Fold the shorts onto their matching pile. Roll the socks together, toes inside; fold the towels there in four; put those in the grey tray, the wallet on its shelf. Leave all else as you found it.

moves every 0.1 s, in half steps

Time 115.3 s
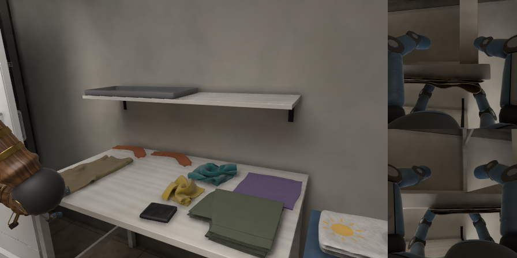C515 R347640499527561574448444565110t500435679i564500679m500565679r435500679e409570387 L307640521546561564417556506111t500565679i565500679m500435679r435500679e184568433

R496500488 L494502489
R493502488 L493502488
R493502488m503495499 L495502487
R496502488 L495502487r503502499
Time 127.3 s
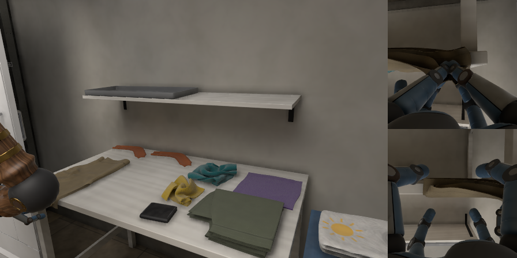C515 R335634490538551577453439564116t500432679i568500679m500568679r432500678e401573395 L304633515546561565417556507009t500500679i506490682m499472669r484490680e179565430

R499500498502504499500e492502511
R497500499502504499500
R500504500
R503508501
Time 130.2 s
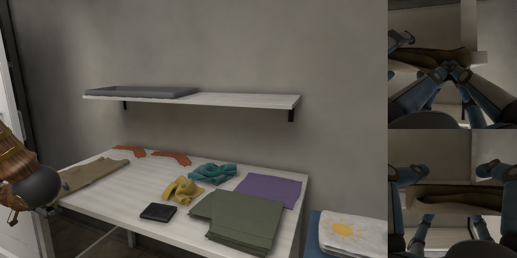C515 R344639507540550576454439565116t500432679i568500679m500568679r432500678e399573400 L304633515546561565417556507009t500500679i506490682m499472669r484490680e179565430

R499488494503500501500
R498488492
R498488492
R498490492
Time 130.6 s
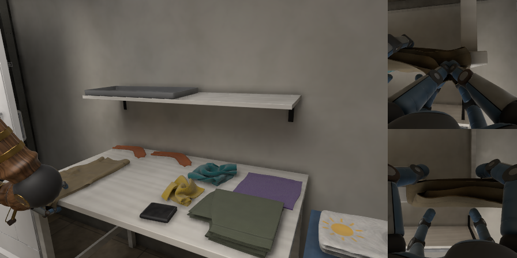C515 R343636506540550577454438564116t500432679i568500679m500568679r432500678e400573400 L304633515546561565417556507009t500500679i506490682m499472669r484490680e179565430

R498490492
R496488493
R495488491
R497490490
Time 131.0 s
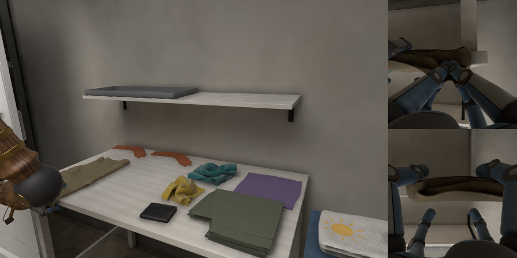C515 R343634504540550577454438564116t500432679i568500679m500568679r432500678e401572399 L304633515546561565417556507009t500500679i506490682m499472669r484490680e179565430

R497492490
R495492491
R496494493
hold
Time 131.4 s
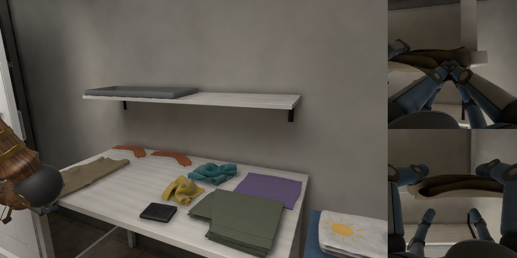C515 R342633503540550577454438564116t500432679i568500679m500568679r432500678e401572399 L304633515546561565417556507009t500500679i506490682m499472669r484490680e179565430

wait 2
R501498497t500503500i497500500m500496499r503500500
R502498495t500505500i495500500m500495499r505500500
R501496493m500495500
R501496493t500505500i495500500m500495500r505500500
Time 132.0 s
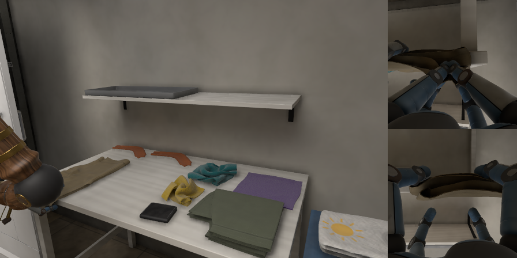C515 R342633502540550577454438564108t500436679i564500679m500564678r436500678e402572399 L304633515546561565417556507009t500500679i506490682m499472669r484490680e179565430

R501496493t500505500i495500500m500495500r505500500
R501498493t500505500i495500500m500495500
R501498493t500505500i495500500m500495500r505500500
R501496493t500505500i495500500m500495500r505500500
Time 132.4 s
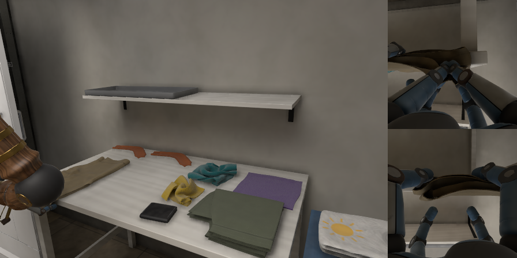C515 R342632501540550577454438564096t500442679i559500679m500558679r441500679e402572399 L304633515546561565417556507009t500500679i506490682m499472669r484490680e179565430

R501496493t500505500i495500500m500495500e498502492
R501498493t500505500i495500500m500495500r505500500
R501498493t500505500i495500500m500496500r504500500
R502498495t500505500i495500500m500496500r504500500
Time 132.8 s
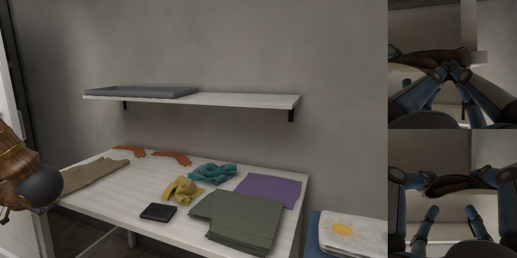C515 R342632500540550577454438564084t500448679i553500679m500552679r446500679e403572398 L304633515546561565417556507009t500500679i506490682m499472669r484490680e179565430

R503498494t500505500i495500500m500496500r504500500
Rt500505500i495500500m500496500r504500500
R502500495t500505500i495500500m500496500r504500500
R502500495t500505500i495500500m500496500r504500500
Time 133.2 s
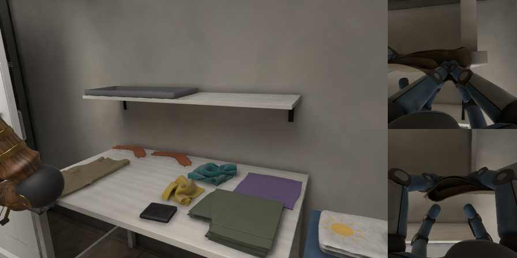C515 R343632499540550577454438564074t500454679i548500679m500548679r450500678e403572397 L304633515546561565417556507009t500500679i506490682m499472669r484490680e179565430

R503498494499500498500t500504500i495500500m500496500r504500500
Rt500505500i495500500m500496500r504500500
R502500495t500504500i495500500m500496500r504500500
R502500495t500504500i495500500m500496500r504500500
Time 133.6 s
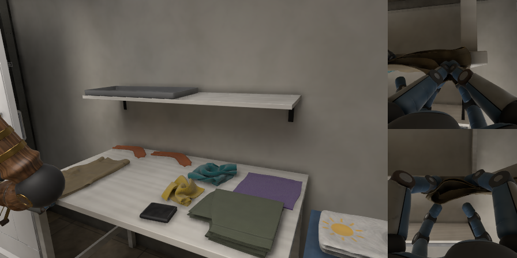C515 R343632498541550577454439564062t500461679i542500679m500543679r456500678e404571397 L304633515546561565417556507009t500500679i506490682m499472669r484490680e179565430

R503498494t500504500i495500500m500496500r504500500
Rt500504500i495500500m500496500r504500500
R502500495t500504500i495500500m500496500r504500500
R502500495t500504500i495500500m500496500r504500500
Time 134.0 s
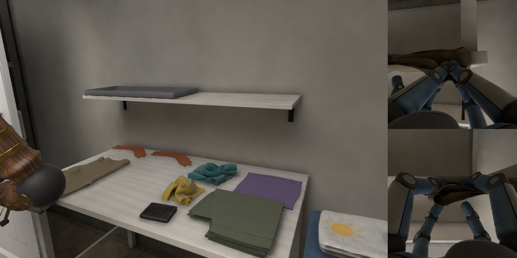C515 R344632497541550577454439564053t500466679i536500679m500538679r460500678e404571397 L304633515546561565417556507009t500500679i506490682m499472669r484490680e179565430

Rt500504500i494500500m500496500r504500500
R503500496t500505500i494500499m500496500r504500500
R502500495t500505500i494500499m500496500r504500500
R502500495t500505500i495500500m500496500r504500500
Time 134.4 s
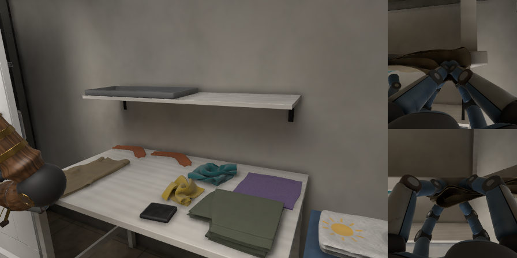C515 R344632497541550577454439564042t500471679i530500679m500534679r465500679e405571397 L304633515546561565417556507009t500500679i506490682m499472669r484490680e179565430

R502500495t500505500i496500500m500496500r504500500
R502500495t500505500i496500500m500496500r504500500
R502500495t500505500i495500500m500495500r504500500
R502502495t500505500i495500500m500495500r504500500
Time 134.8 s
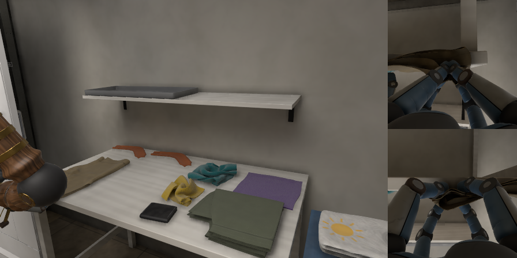C515 R344632496541550577454439564032t500477679i525500679m500529679r469500679e405571397 L304633515546561565417556507009t500500679i506490682m499472669r484490680e179565430

R502502495t500505500i495500500m500495500r504500500
R503500496t500505500i495500500m500495500r505500500
R503500496t500505500i495500500m500495500r505500500
R502500495t500505500i494500500m500495500r505500500
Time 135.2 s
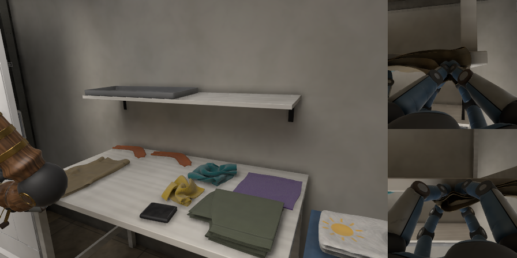C515 R345633495541550577454439564020t500483679i519500679m500523679r475500679e406570397 L304633515546561565417556507009t500500679i506490682m499472669r484490680e179565430

R503500494t500505500i494500500m500495500r505500500
R504500495t500506500i494500500m500495500r505500500
R503500496t500506500i493500500m500494500r505500500
R502500495t500506500i493500499m500494500r506500500
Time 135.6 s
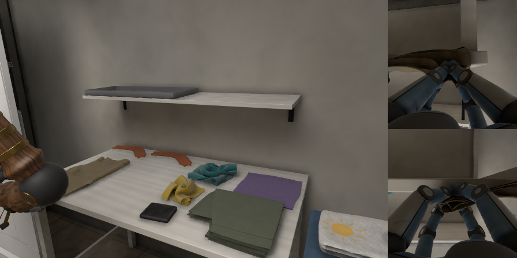C515 R345633495540550577454439564010t500489680i514500680m500519680r479500679e407570396 L304633515546561565417556507009t500500679i506490682m499472669r484490680e179565430

Rt500507499i492500499m500493499r507500499
R501500497t500508499i490500499m500491498r508500498
Rt500508499i489500499m501496498r504499498
Rt500512494i483500491m501484492r515499493
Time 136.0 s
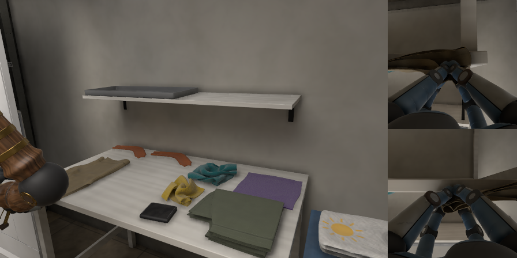C515 R345633494540550577454439564007t500491683i512501684m499518682r480501681e407570396 L304633515546561565417556507009t500500679i506490682m499472669r484490680e179565430

R502500499t500526484i463499476m501467478r532499480
Rt500530480i457499469m501460472r539498474
Rt500525485i464499476m501467479r531498480
Rt500527483i459499472m501463475r535497477
Rt500531480i455499467m501460471r539497473
Rt500534477i451499462m501456466r543497468
Rt500537473i448499456m501453461r546497463
Rt500538472i446499454m501451459r547497461 Lt500469478i449509459m501513495r549510462
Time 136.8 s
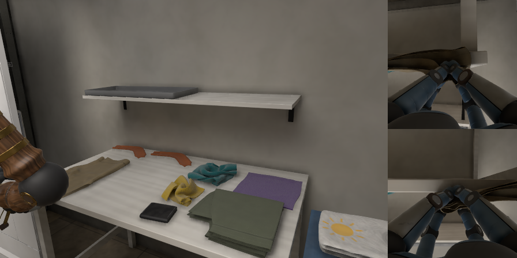C515 R345633494540550577454439564002t500494681i511501683m499516681r483503680e407570396 L304633515546561565417556507009t500500679i506490682m499472669r484490680e179565430

Lt500491493i473508481m501499502r522510483
Lt500520502i510507497m501475508r479510498
Lt500549503i548507500m501462509r453510499
Lt500566499i562508498m500463506r450508500
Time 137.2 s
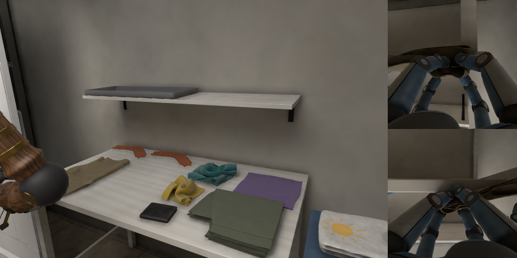C515 R345633494540550577454439564002t500494681i511501683m499516681r483503680e407570396 L304633515546561565417556507070t500534683i528496681m500444678r457499680e179565430

Lt500550496i547505499m500480502r461502500
Lt500523496i528503497m500493500r484500499
Lt500505499i511501499
L501500497t500499500
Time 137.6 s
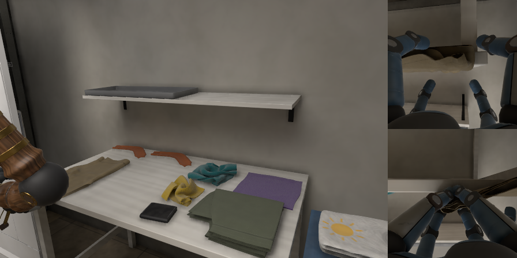C515 R345633494540550577453439564002t500494681i511501683m498516681r483503680e407570396 L305633515546561565417556507118t500569679i567500679m500432679r432500679e179565430

L499500494r501500500
L497500490
L495500491
L495502491
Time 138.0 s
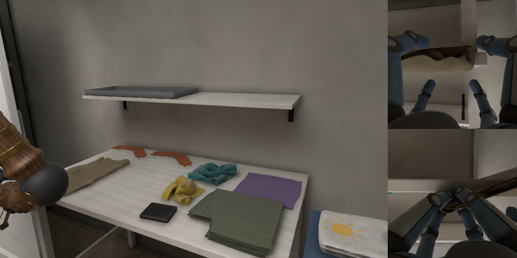C515 R345633494540550577453439564002t500494681i511501683m498516681r483503680e407570396 L304634514546561565417556507117t500568679i568500679m500432679r432500679e179564429

L497502490
L497502490
L496500493502500499500
L498500492
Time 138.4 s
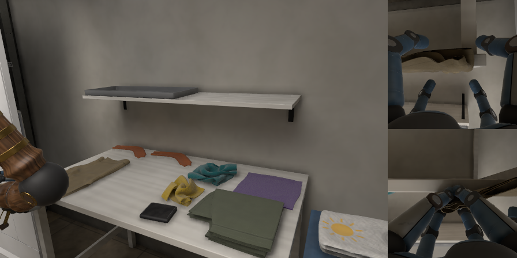C515 R345633494540550577453439564002t500494681i511501683m498516681r483503680e407570396 L303634512546560565417556507117t500568679i568500679m500432679r432500679e178564427

L500500491503500496500
L500500491
L502500490502500499500
L504500491504502498500
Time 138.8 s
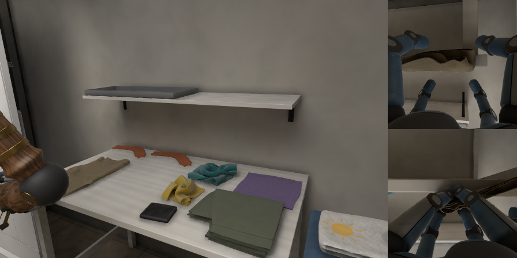C515 R345633494540550577453439564002t500494681i511501683m498516681r483503680e407570396 L303634511548558566418557508117t500568679i568500679m500432679r432500679e178564425

L504500491
L504500491502500499500
L504498491504500498500
L504498491e500500496
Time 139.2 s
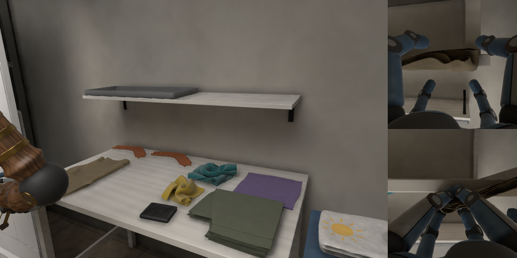C515 R345633494540550577454439564002t500494681i511501683m498516681r483503680e407570396 L304634509549556567419558510117t500568679i568500679m500432679r432500679e179564422

L504500491502500499500e501500497
L504500491501500497500e503500494
L504500491503500496500e504500491
L504498491e504502491
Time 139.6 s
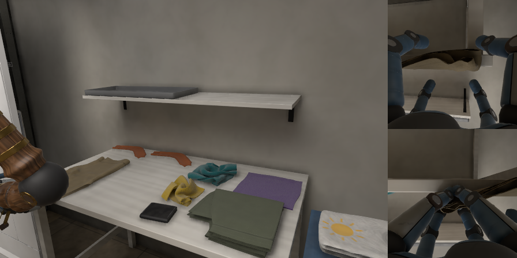C515 R345633494540550577453439564002t500494681i511501683m498516681r483503680e407570396 L305634507550555568420560510117t500568679i568500679m500432679r432500679e179564421

L507498492502500499500
L507500492502502499500
L505500493504502498500
L504500491504500498500
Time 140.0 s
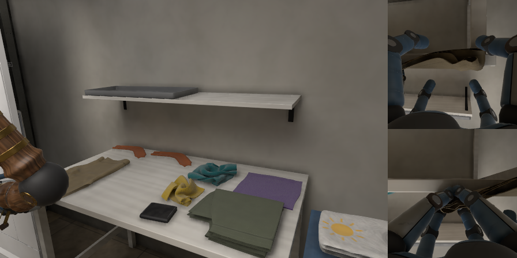C515 R345633494540550577453439564002t500494681i511501683m498516681r483503680e407570396 L307634506551553568421560512117t500568679i568500679m500432679r432500679e180564419

L504500491
Rr547497462 L503500494502500499500
hold
hold
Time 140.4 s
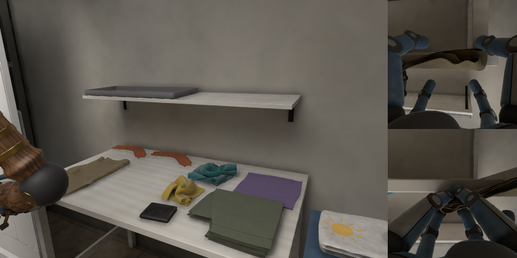C515 R345633494540550577454439564001t500494681i510501683m498515680r483503680e407570396 L307635505551552569421560512117t500568679i568500679m500432679r432500679e181564417

L501500497502500499500
L503500496504500498500
L503500496
L503502496502502499500
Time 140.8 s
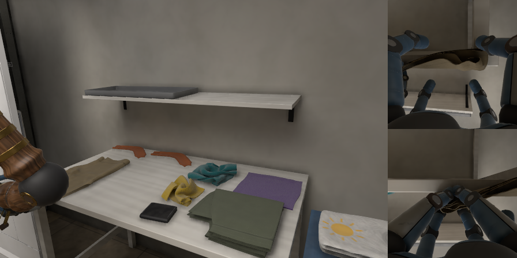C515 R345633494540550577454439564001t500494681i510501683m498515680r483503680e407570396 L308635505551550569422561514117t500568679i568500679m500432679r432500679e182565416

L502504499
L501506502
L503506501
L503506501
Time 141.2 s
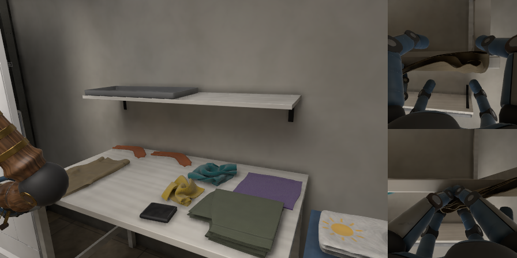C515 R345633494540550577454439564001t500494681i510501683m498515680r483503680e407570396 L308636505552550569422561514117t500568679i568500679m500432679r432500679e183565416

L503506501
L503506501
L501506502
L501506502
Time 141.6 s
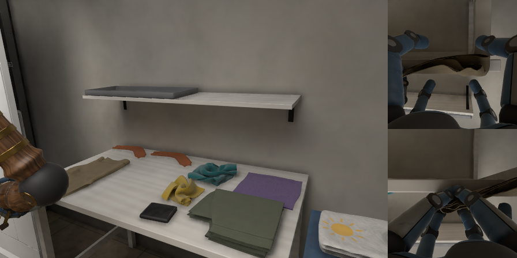C515 R345633494540550577454439564001t500494681i510501683m498515680r483503680e407570396 L309638506552550569422561514117t500568679i568500679m500432679r432500679e184566416

L501508502
L501506502
L503502505
L506500508
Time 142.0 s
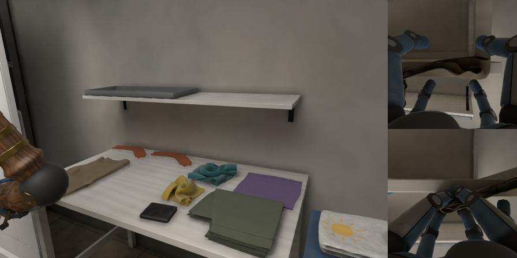C515 R345633494540550577454439564001t500494681i510501683m498515680r483503680e407570396 L309639507552550569422561514117t500568679i568500679m500432679r432500679e185567416

L510500515
L511500521
L514500522
L512498523
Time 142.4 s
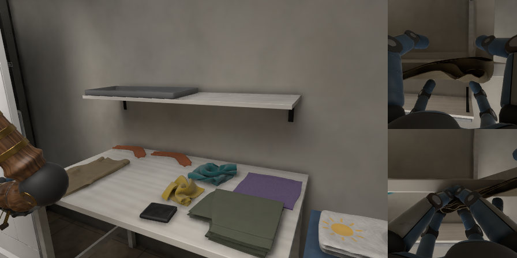C515 R345633494540550577454439564001t500494681i510501683m498515680r483503680e407570396 L312640512552550569422561514117t500568679i568500679m500432679r432500679e188569420

L512498523
L514498522
L514498522
L512500523e511508521
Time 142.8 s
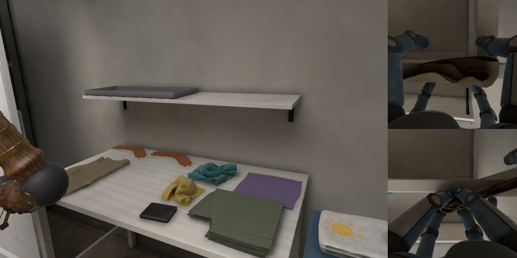C515 R345633494540550577454439564001t500494681i510501683m498515680r483503680e407570396 L315640518552550569422561514117t500568679i568500679m500432679r432500679e190571423

L511500521e510508519
L511498517e510506515
L507498512e507504510
L506498506e506504506
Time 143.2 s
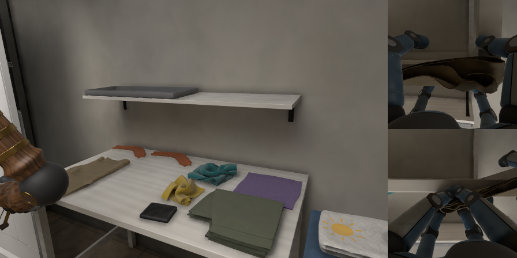C515 R345633494540550577454439564001t500494681i510501683m498515680r483503680e407570396 L317640522552550569422561514117t500568679i568500679m500432679r432500679e193572427

Le502502504
L500498500
hold
hold
L498494496
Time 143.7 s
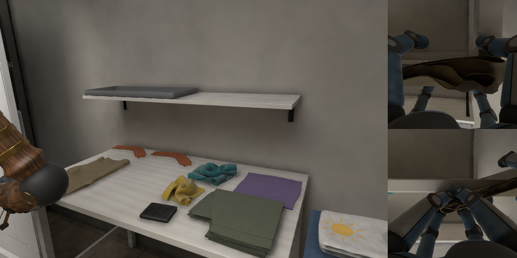C515 R345633494540550577454439564001t500494681i510501683m498515680r483503680e407570396 L317640522552550569422561514117t500568679i568500679m500432679r432500679e193573427

L497488495
L496486493
L496488493
L496490493
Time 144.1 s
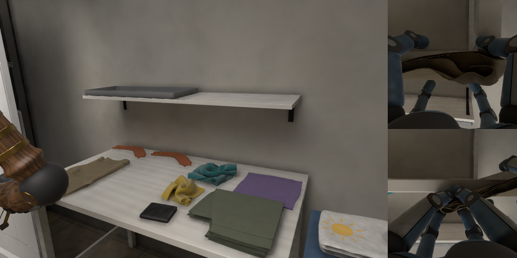C515 R345633494540550577454439564001t500494681i510501683m498515680r483503680e407570396 L316637521552550569422561514117t500568679i568500679m500432679r432500679e191572427

L496490493501498497500
L495488491
L497488490500500500500
L497490490
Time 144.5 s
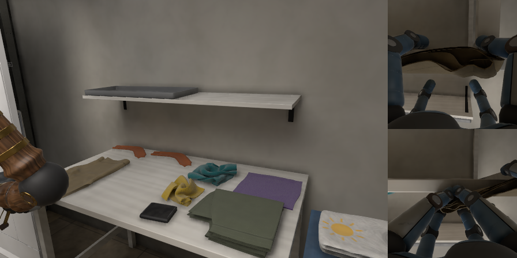C515 R345633494540550577454439564001t500494681i510501683m498515680r483503680e407570396 L316635519552550570422562514117t500568679i568500679m500432679r432500679e190571426

L497490490
L497490490
L495490491
hold
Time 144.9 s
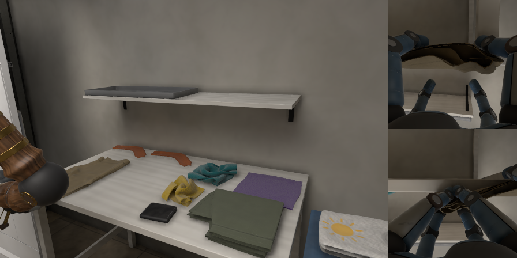C515 R345633494540550577454439564001t500494681i510501683m498515680r483503680e407570396 L315633517552550570422562514117t500568679i568500679m500432679r432500679e188570425

hold
hold
L498498496i496500500m500504500r504500500
L495496496501500502500i495500500m500505500r505500500
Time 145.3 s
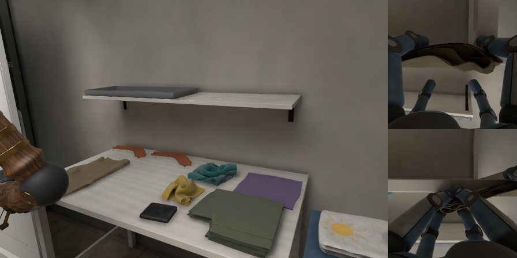C515 R345633494540550577454439564001t500494681i510501683m498515680r483503680e407570396 L314633517552550570422562514115t500568679i566500679m500433679r434500679e188570424

L494496494m500505500r505500500
L494496494i495500500m500505500r505500500
L495496496i495500500m500505500r505500500
L495496496i495500500m500505500r505500500
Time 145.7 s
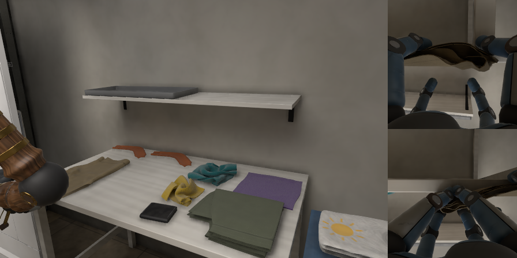C515 R345633494540550577454439564001t500494681i510501683m498515680r483503680e407570396 L313632516552550570422561514109t500568679i560500679m500439679r440500679e187569424

L495498496i495500500m500505500r505500500
L495498496i495500500m500505500r505500500
L495498496i495500500m500505500r505500500
L495498496i495500500m500505500r505500500
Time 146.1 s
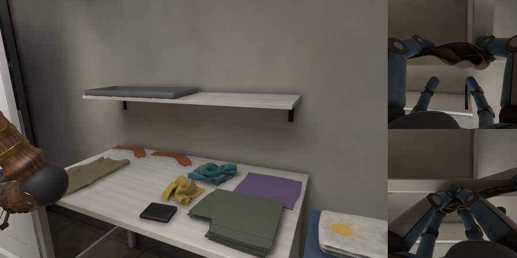C515 R345633494540550577454439564001t500494681i510501683m498515680r483503680e407570396 L312632516551550570422561514103t500568679i555500679m500445679r446500679e186568423

L495498496i495500500m500505500r505500500
L495498496i495500500m500505500r505500500
L496498497i495500500m500505500r505500500
L496498497i495500500m500505500r505500500
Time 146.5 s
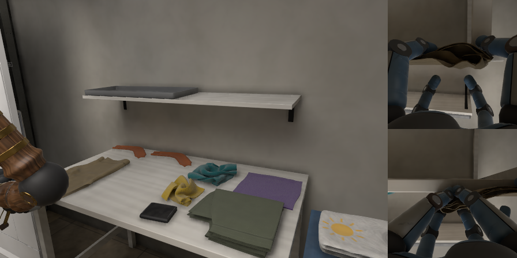C515 R345633494540550577454439564001t500494681i510501683m498515680r483503680e407570396 L311632515551550570422561514097t500568679i549500679m500451679r451500679e185568423

L496498497i495500500m500505500r505500500
L496498497i495500500m500505500r505500500
L497498499i495500500m500505500r505500500
L497498499i495500500m500505500r505500500
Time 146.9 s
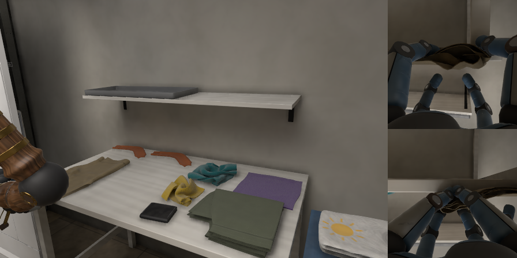C515 R345633494540550577454439564001t500494681i510501683m498515680r483503680e407570396 L310632515551550570422561514092t500568679i543500679m500457679r457500679e185567423

L496500497i494500500m500505500r505500500e493498508
L496500497i494500500m500505500r505500500e493498508
L496498497i494500500m500505500r505500500e496498502
L496498497i494500500m500505500r505500500e497498499
